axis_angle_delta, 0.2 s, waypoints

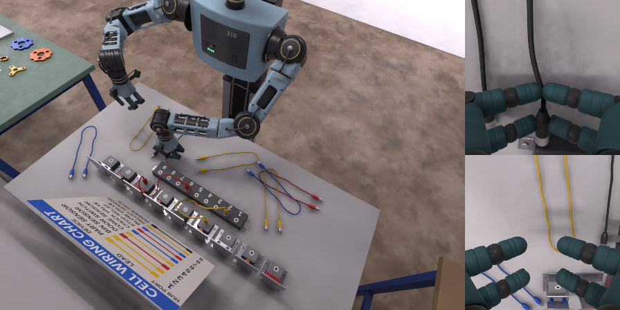R 386 -276 154, 0 0 -100, 1 100 0, 25, tips 19 -21 109, 19 20 109, -19 20 109, -19 -20 109. L 419 -65 13, -1 0 -100, -13 99 0, 0, tips 19 7 107, 19 -8 107, -19 -12 107, -19 12 107. Base. Camera 807 419 930, -49 -24 -84, -52 85 6

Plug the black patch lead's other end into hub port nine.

right position: 0.3 1.5 -0.5; rotation: 0.82 0.19 -0.55 0.9; gripper: 2.5; thumb: 0.0 0.0 0.0; index: 0.0 0.0 0.0; middle: 0.0 0.0 0.0; ring: 0.0 0.0 0.0
left position: -3.8 4.0 1.8; rotation: 0.08 0.17 0.98 13.8; thumb: 0.0 -0.9 -0.7; index: 0.0 1.4 -1.1; middle: 0.0 1.4 -1.1; ring: 0.0 -1.4 -1.1
base: 0.0 0.0 0.0
